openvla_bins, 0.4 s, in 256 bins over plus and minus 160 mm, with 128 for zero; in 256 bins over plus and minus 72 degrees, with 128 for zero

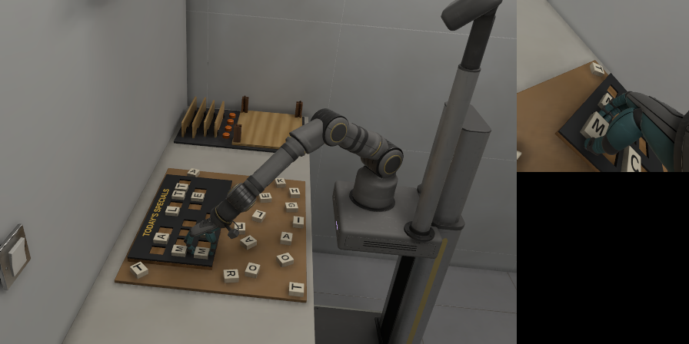R -163 226 1342, -6 86 51, -100 -9 3, 39, tips 13 12 105, 18 63 105, 3 63 105. Base. Camera 939, 6 -85 -52

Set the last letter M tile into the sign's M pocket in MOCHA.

131 114 119 128 128 128 208 128 119 128 128 139 128 128 139 128 128 128 128
